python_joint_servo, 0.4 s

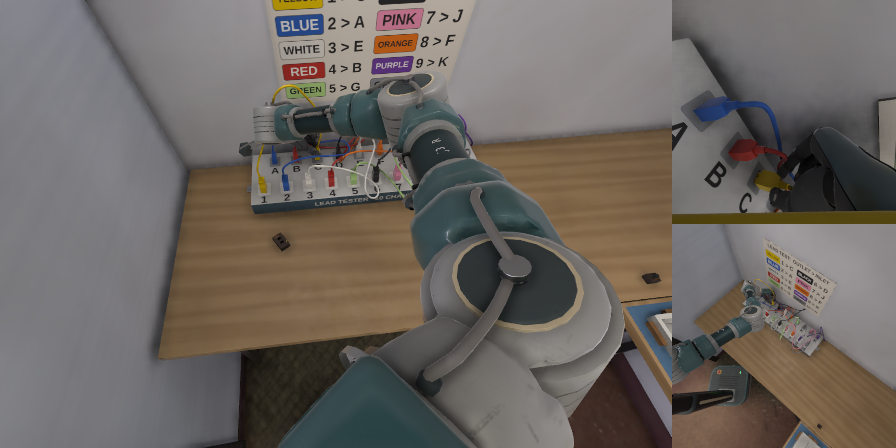R joints 69 47 -95 66 35 -76 65, 593 -460 88, -34 -42 -84, 79 -62 0, 4, tips 15 33 125, 16 61 126, 7 43 74, -10 40 66, -21 39 60. Torso joints 791. Base. Head -45 57. Camera 104 -54 698, 38 -38 -84, -71 -71 0
arm.servo_j([1.199, 0.827, -1.664, 1.149, 0.618, -1.331, 1.128])
arm.gripper.move(0.004)
arm.move_thumb(0.015, 0.033, 0.125)
arm.move_index(0.016, 0.061, 0.126)
arm.move_middle(0.007, 0.043, 0.074)
arm.move_ring(-0.010, 0.040, 0.066)
arm.move_little(-0.021, 0.039, 0.060)
torso.move(0.791)
base.move(0.000, 0.000, 0.000)
head.move(-0.783, 1.001)

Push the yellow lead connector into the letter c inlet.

arm.servo_j([1.174, 0.816, -1.665, 1.130, 0.611, -1.312, 1.141])
arm.gripper.move(0.000)
arm.move_thumb(0.019, 0.066, 0.110)
arm.move_index(0.022, 0.027, 0.110)
arm.move_middle(0.007, 0.043, 0.071)
arm.move_ring(-0.010, 0.040, 0.063)
arm.move_little(-0.020, 0.039, 0.057)
